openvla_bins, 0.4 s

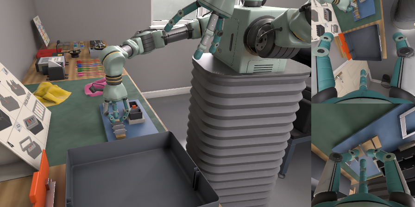R -155 57 909, -1 90 44, 66 -32 68, 22, tips 0 -19 147, 17 10 147, -16 9 146. L 100 -160 604, -43 76 49, 78 4 62, 142, tips 0 82 147, 71 -41 147, -71 -41 147. Base. Camera 513, 1 -90 -44

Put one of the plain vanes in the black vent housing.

128 136 132 128 128 128 17 128 134 129 123 125 129 132 126 128 128 128 128 128 128 128 255 128 128 128 128 128 128 128 128 128 128 128 128
